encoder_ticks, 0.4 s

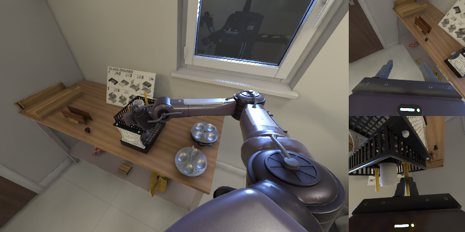R joints 70 56 -80 112 -28 -54 108, 641 -181 253, 89 0 -46, 0 100 1, 11. L joints 28 13 -2 123 47 -111 137, 557 286 349, 70 -6 -71, -8 -100 0, 76. Torso joints 780. Base. Head -38 42. Camera 122 -51 677, 58 -45 -68, -61 -79 0
2847,2685,1137,3327,1731,1430,3275,11,2363,2194,2026,3443,2586,790,3607,76,780,0,0,2048,1620,2529

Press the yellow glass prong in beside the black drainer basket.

2844,2687,1128,3325,1752,1431,3263,0,2363,2194,2026,3444,2586,790,3607,76,780,0,0,2048,1621,2529
